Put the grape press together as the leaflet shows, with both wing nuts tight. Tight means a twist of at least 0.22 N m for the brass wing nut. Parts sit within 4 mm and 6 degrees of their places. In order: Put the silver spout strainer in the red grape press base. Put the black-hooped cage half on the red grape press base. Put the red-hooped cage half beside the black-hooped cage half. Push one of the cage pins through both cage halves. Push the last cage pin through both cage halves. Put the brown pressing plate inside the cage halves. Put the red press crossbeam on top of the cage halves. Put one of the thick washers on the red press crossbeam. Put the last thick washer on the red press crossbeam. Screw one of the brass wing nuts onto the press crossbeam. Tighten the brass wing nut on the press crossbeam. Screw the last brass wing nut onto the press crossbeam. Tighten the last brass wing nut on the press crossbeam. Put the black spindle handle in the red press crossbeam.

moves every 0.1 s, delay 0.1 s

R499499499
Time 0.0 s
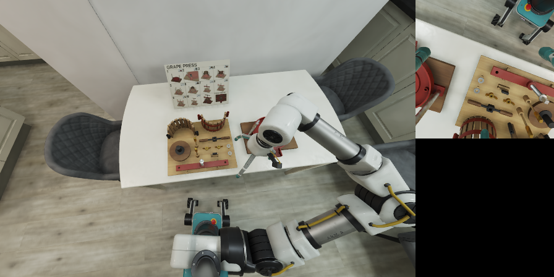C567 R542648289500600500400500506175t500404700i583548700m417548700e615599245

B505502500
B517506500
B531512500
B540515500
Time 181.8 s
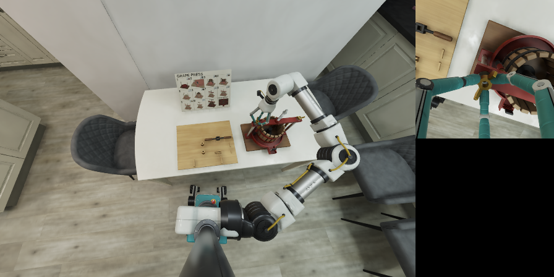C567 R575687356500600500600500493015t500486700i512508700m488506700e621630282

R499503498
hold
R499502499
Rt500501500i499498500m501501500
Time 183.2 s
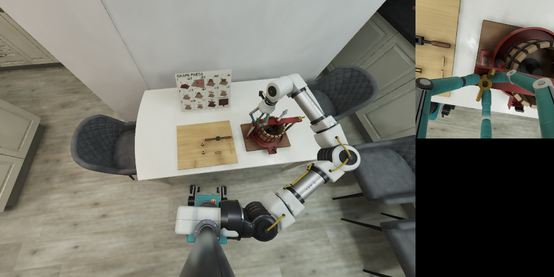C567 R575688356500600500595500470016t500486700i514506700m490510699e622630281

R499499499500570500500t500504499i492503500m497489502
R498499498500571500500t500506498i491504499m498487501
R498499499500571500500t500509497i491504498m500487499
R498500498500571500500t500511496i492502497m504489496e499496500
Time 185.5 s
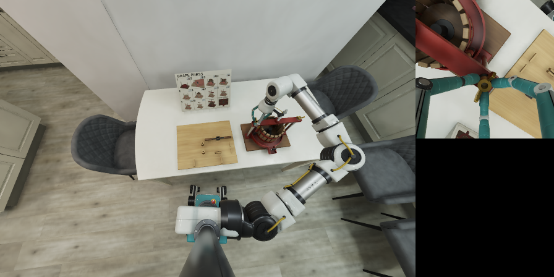C567 R575689357499600499402499480019t500484700i508513699m485508701e621626281

Rt500495500i506502500m494502500
Rt500490500i513502500m490506499
Rt500485500i517503501m488508499
Rt500487500i515503501m491507499
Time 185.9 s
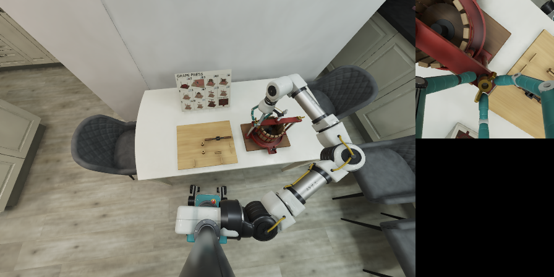C567 R575689357499600499402499480036t500476700i517515699m476512700e621626281

Ri509502500
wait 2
Ri501499500m501500500
R498498499
R497497499
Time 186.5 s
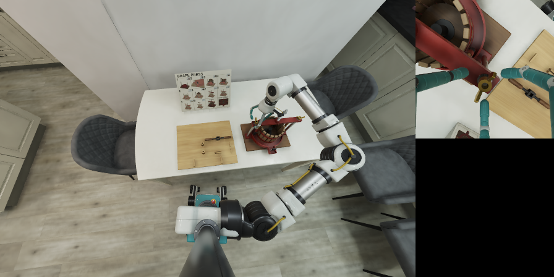C567 R575689357499600499402499480056t500465700i529517699m470517700e621626281

R496496499
R495495498
R495495498
R495495498
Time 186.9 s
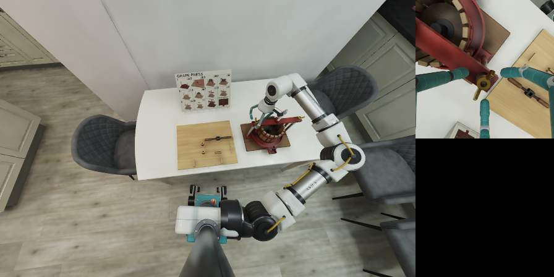C567 R574688356500600499402499480056t500465700i529517699m470517700e620625281

R495496498
R495496498
R495496497
R496496491
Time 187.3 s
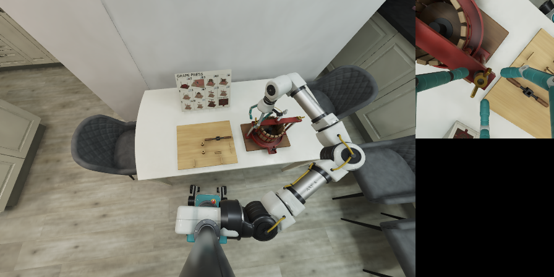C567 R573687356500600499402499479056t500465700i529517699m470517700e620625281

R495497485
R492498481
R487498481
R482499485
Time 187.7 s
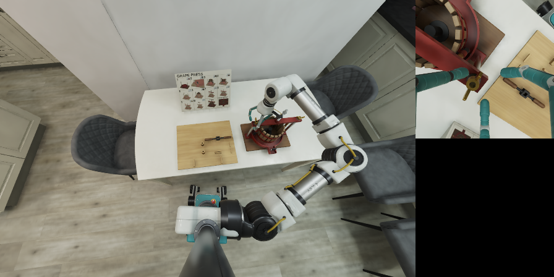C567 R571687352500600500402500480056t500465700i529517699m470517700e621625280

R478499490
R477499497
R477499504
R480499511t500504499e487494514
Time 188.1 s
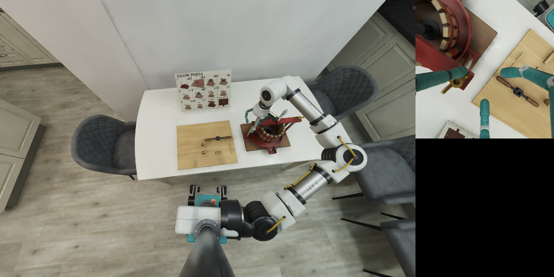C567 R565687350500600500402500480058t500463700i529517699m470517700e620624280

R484499516e486495515
R491499520t500505499
R497499521
R505499520
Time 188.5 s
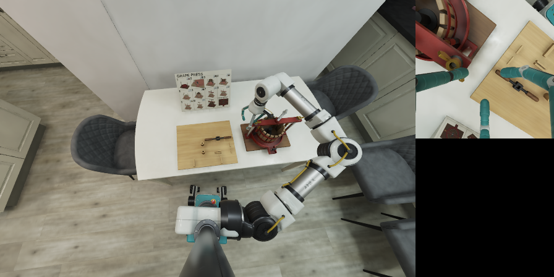C567 R561687355500600499402500480055t500466699i529517699m470517700e616622285

R512499518
R518499512
R521499506t500497501
R522500498
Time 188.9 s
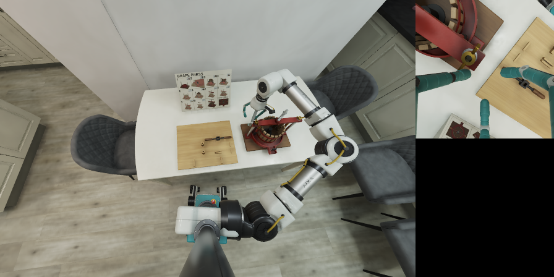C567 R565687360499600499402499480053t500470699i529517699m470517700e615622287

R521500492t500495501
R517499485t500495501
R512499480t500495501
R504499477t500496500
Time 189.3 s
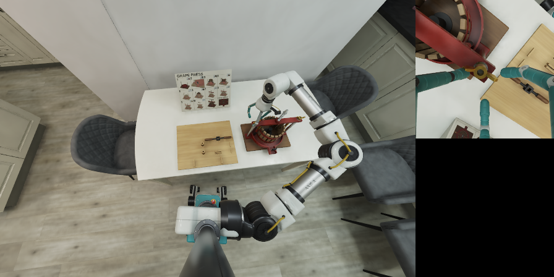C567 R571687358499600500402499479055t500467699i529517699m470517700e618624283

R497499476t500497500
R490499478
R484499482
R479499488t500502500
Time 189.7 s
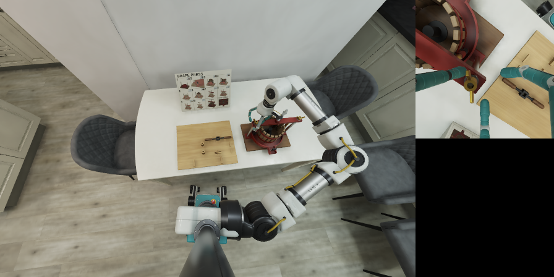C567 R571687351500600500402500479058t500462700i529517699m470517700e622625279

R476499494
R476499502t500504499e489494512
R478499509t500505499
R483499515t500506499
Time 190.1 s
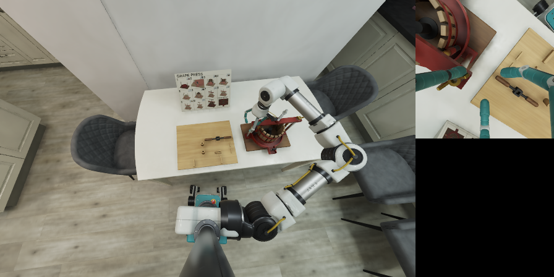C567 R564687350500600499402500480058t500462700i529517699m470517700e620624281

R488499519t500506499
R495499521
R502499521t500503500
R510499519
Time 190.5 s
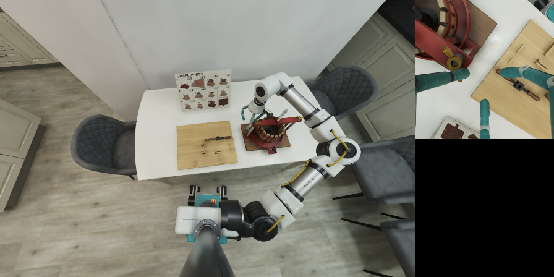C567 R561687356500600499402499480054t500468699i529517699m470517700e616622286

R516499515t500499501
R520499508t500497501
R521499502t500496501
R516500499t500494501
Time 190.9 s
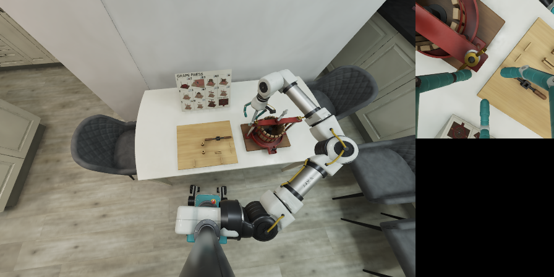C567 R565687360499600499402499480052t500471699i529517699m470517700e615623287

Rt500494501
Rt500494500
hold
hold
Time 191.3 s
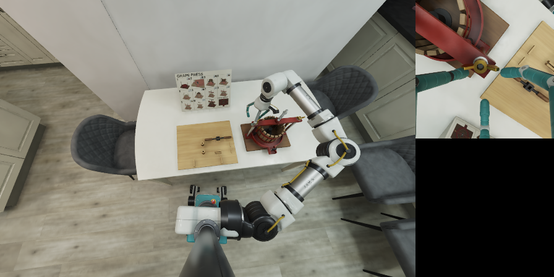C567 R570688360499600499402499479056t500465700i529517699m470517700e617624285

hold
hold
R504498493
R509498488
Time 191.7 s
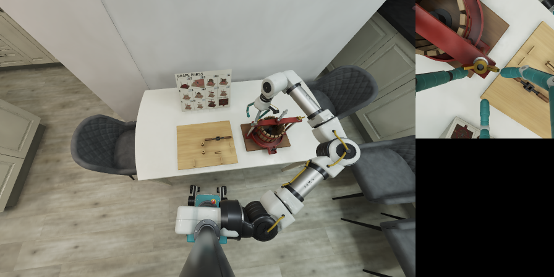C567 R570688360500600499402499479056t500464699i529517699m470517700e617624285

R510498482t500499500
R506499479
R500499477
R493499478t500500501
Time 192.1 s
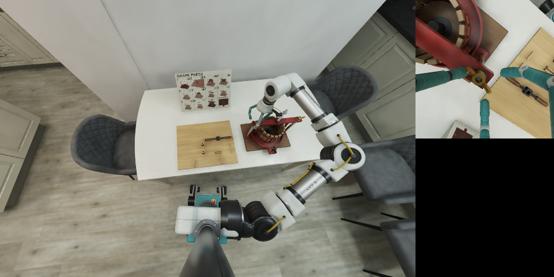C567 R572688355499600500402499479057t500464699i529517699m470517700e620625281

R487498480t500501501
R482499485t500502500
R479499491t500503499
R477499497t500504499e492494508
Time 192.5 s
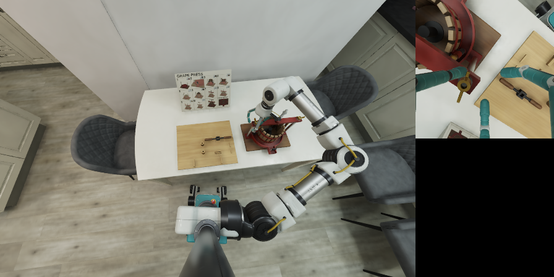C567 R569688350500600500402500479058t500463700i529517699m470517700e622625279

R477499504e489494512
R479498510t500504500
R484499516t500505499
R490499519
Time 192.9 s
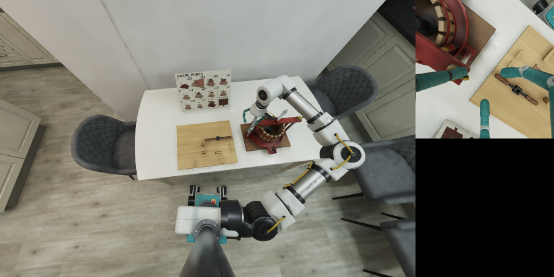C567 R562688351500600499402500479057t500464700i529517699m470517700e618623282

R497499521t500504499
R504499521
R510499518
R516499514t500498501
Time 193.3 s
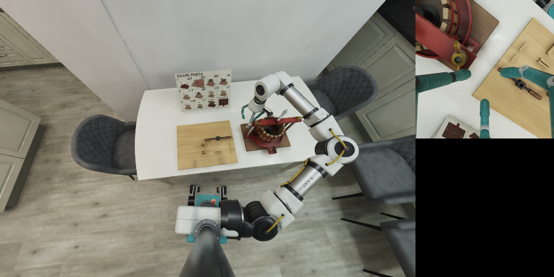C567 R562688358499600499402499480053t500470699i529517699m470517700e615623287

R520499507t500497501
R522499501t500496501
R521500493t500495501
R518499487t500494501
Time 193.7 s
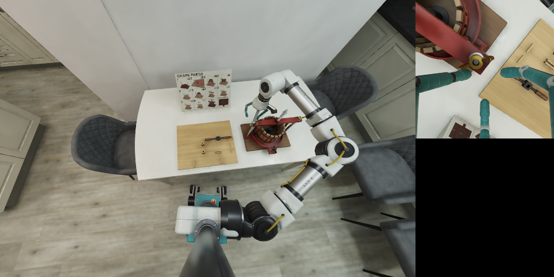C567 R567688361499600499402499480053t500470699i529517699m470517700e616624286

R513499482t500494501
R507498478
R500498477t500497500
R494498477
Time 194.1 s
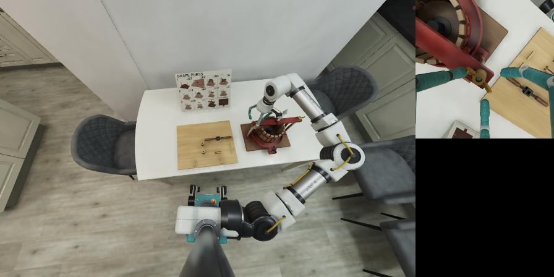C567 R572688355499600500402499479057t500464700i529517699m470517700e620625281

R487499481t500500499
R482499485t500502499
R478499491
R476498497t500504500e492496509
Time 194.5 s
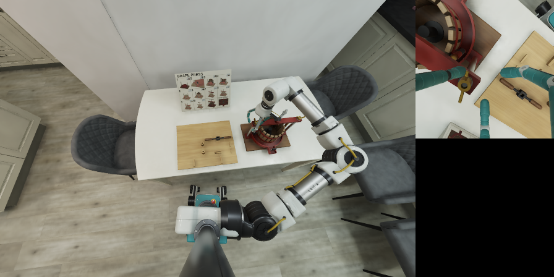C567 R569688350500600500402500479058t500462699i529517699m470517700e622625279

R477499504t500505500e488494513
R479499510
R485499516t500506499
R490499519
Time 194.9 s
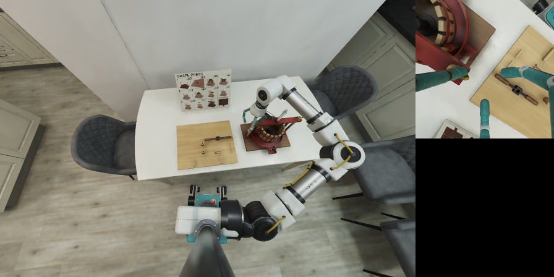C567 R562688351500600499402500480057t500464700i529517699m470517700e618623282

R497499521
R503499521t500502500
R510499518
R516499514
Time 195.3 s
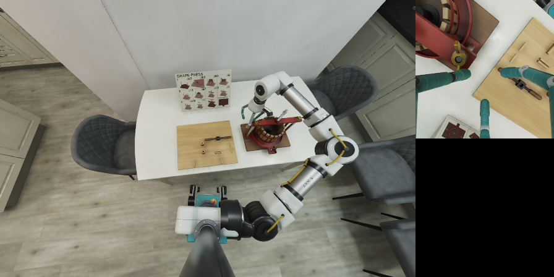C567 R562688358499600499402499480053t500470699i529517699m470517700e615623287

R520499508t500497501
R523499503t500496501
R521499497t500494501
R518499492t500494501
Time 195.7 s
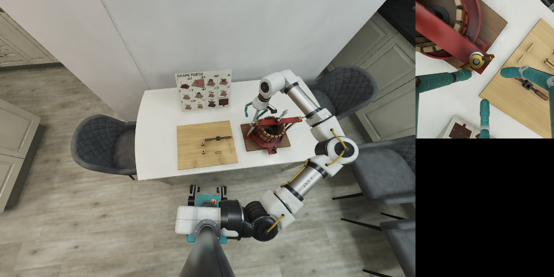C567 R568688361499600499402499479052t500470699i529517699m470517700e616624286

R514499488t500493501
R512499486t500492501
R509499485t500491501
R507499485
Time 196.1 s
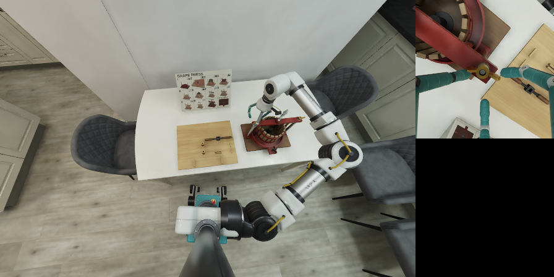C567 R573688358499600500402499479053t500469699i530517699m470517700e619625282

R505499486t500490501
R504499487
Rt500489501
hold
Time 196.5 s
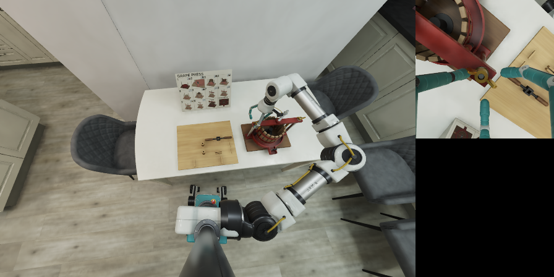C567 R574688356499600501403499478054t500468699i530517699m470517700e622625279

Rt500489501
hold
Rt500489501
hold
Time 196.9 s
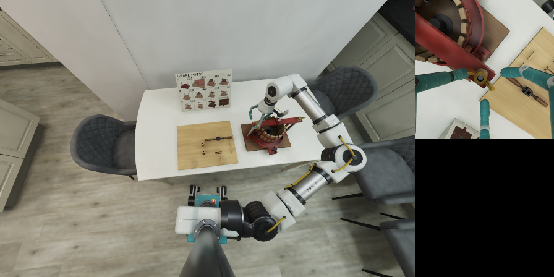C567 R574688355499600501403499477055t500467699i530517699m470517700e623625279

Rt500489501
hold
hold
Rt500501500
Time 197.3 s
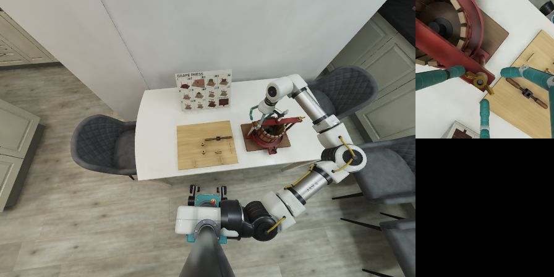C567 R575688354499600500402499478061t500457700i530517699m470517700e622625279

Rt500508500
Rt500508499
R497498499t500505499
hold
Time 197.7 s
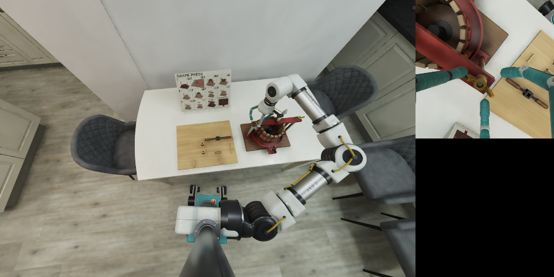C567 R574688355499600499402499479057t500463700i530517699m470517700e621625280

Rt500503500
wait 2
R497498494t500504500
R496498489
R494498486t500505499
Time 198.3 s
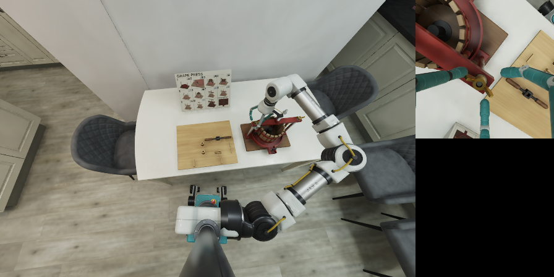C567 R573688354500600499402499480057t500463700i530517699m470517700e621625280

R493498486
R494499490t500500499
Rt500498500
hold
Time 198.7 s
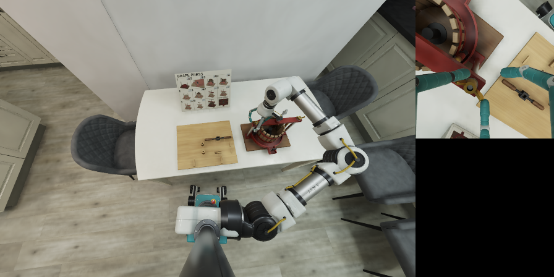C567 R572688351500600500402500480055t500468699i530517699m470517700e622625278

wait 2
R495499496
R491499493
R487499492
R486498492e498495500
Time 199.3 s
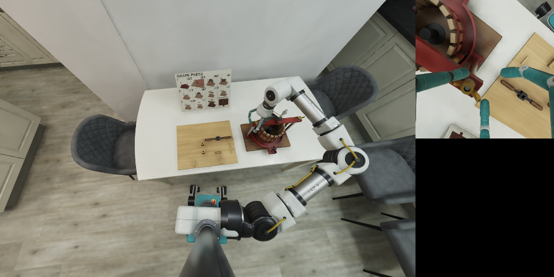C567 R571688350500600499402499479055t500466699i530517699m470517700e622625278

Re498495500
hold
hold
R498499499
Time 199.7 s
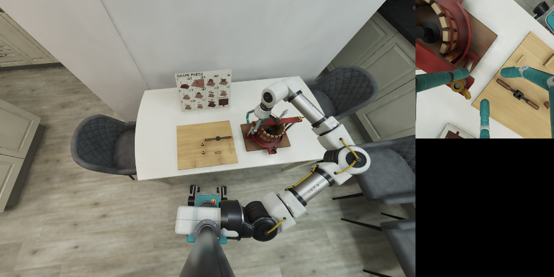C567 R568688348500600499402500479055t500466699i530517699m470517700e622624278

hold
hold
hold
R492499501
R486499504
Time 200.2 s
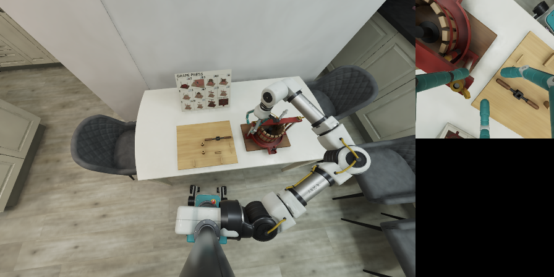C567 R567688348500600499402499480055t500466699i530517699m470517700e622623278

R482499508
R482498510
R486498510
R489498509
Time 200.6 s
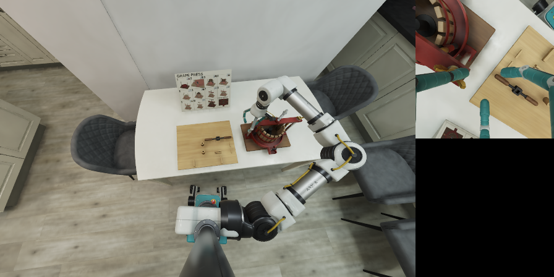C567 R563688351500600499402499480055t500466699i530517699m470517700e619623281

R493498508
R495499506
R497499504t500499500
R497499504
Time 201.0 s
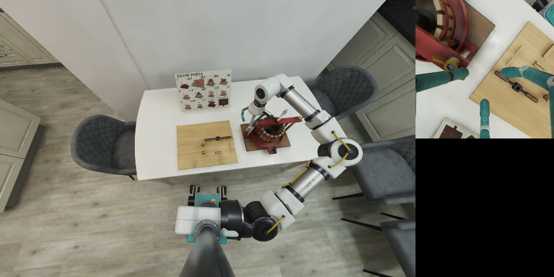C567 R561688353500600499402499480056t500466699i530517699m470517700e616622285

hold
hold
R499499499t500500501
R501498494
R504497490
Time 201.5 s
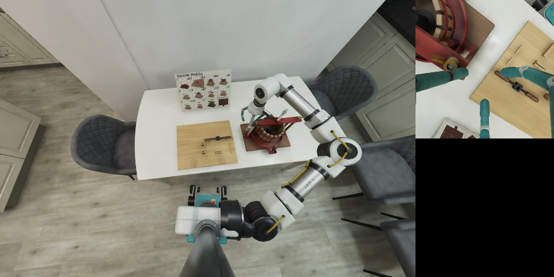C567 R560688353500600499402499481056t500465699i530517699m470517700e616622285

R507495487
R507489487
R505485490t500500499
R502487494
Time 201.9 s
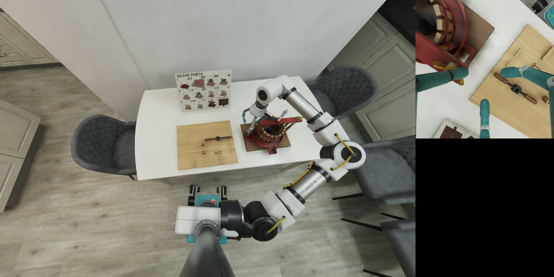C567 R563687350500600500402499480056t500465700i530517699m470517700e619622282

hold
hold
hold
hold
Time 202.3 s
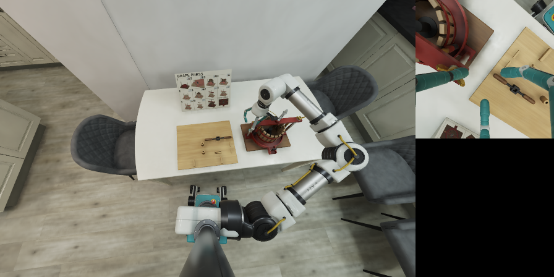C567 R563684349499600499402499480056t500465699i530517699m470517700e619622280

R498493499i499499500m502499499
R497487499t500507499i490495498m510494498
R490482500500495500500t500502500i498499500m502499500
R480482501500490499500t500505499i494496499m506496499
R467494502500481499500t500499501i504502501m496502501
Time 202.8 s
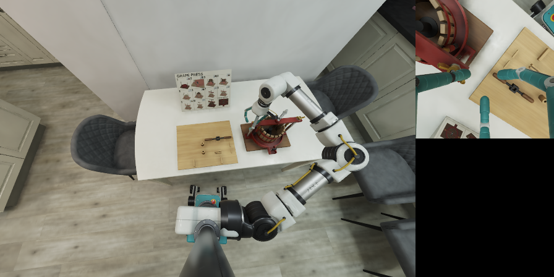C567 R563681349499600499402499479044t500470699i524514698m477514699e619621281

R455509503500474500500
R448524504500468500500
R446533504500465500500i501501500e477507528
R447538504501464500500e477511528
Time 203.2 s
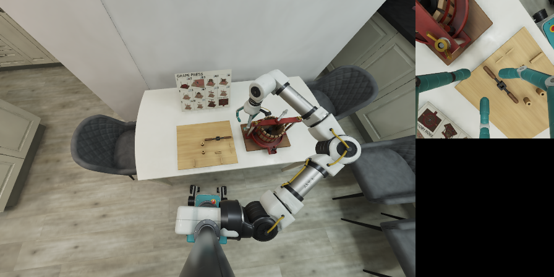C567 R551682350500600499411500455050t500469700i527515699m473515699e613620288

R449541503501464500500e477515528
R452545503501463501500e477518527
R455547503500463501500e477521527
R459552502500463501500
